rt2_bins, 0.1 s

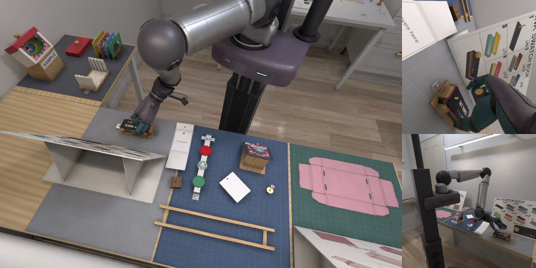R 369 -282 918, 23 -56 -79, 94 35 2, 70, tips 15 6 125, 23 89 125, 6 92 125, -10 40 66, -21 39 59. Base. Camera 712 165 1644, -50 -24 -83, -49 87 4

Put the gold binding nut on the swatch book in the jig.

0 130 144 133 134 127 141 126 128 131 128 128 126 128 128 126 128 128 128 128 128 128 128 128 128 128
